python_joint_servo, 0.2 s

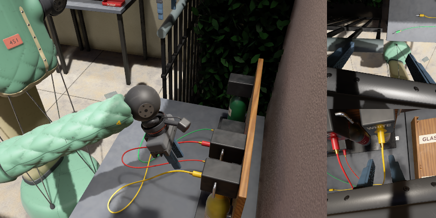R joints 78 39 -70 90 67 -82 31, 956 -193 352, 40 11 -91, 27 -96 1, 30. L joints -12 116 17 123 113 -79 38, 581 452 463, 0 0 -100, 0 -100 0, 110. Torso joints 750. Base. Camera 1189 -658 993, -38 65 -66, 88 48 -3
right.servo_j([1.370, 0.681, -1.214, 1.564, 1.173, -1.425, 0.548])
right.gripper.move(0.030)
left.servo_j([-0.208, 2.024, 0.301, 2.152, 1.975, -1.381, 0.662])
left.gripper.move(0.110)
torso.move(0.750)
base.move(0.000, 0.000, 0.000)

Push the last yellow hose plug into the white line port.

right.servo_j([1.342, 0.752, -1.201, 1.714, 1.224, -1.417, 0.484])
left.servo_j([-0.210, 2.025, 0.302, 2.148, 1.977, -1.381, 0.659])
torso.move(0.748)
base.move(0.000, 0.000, 0.001)
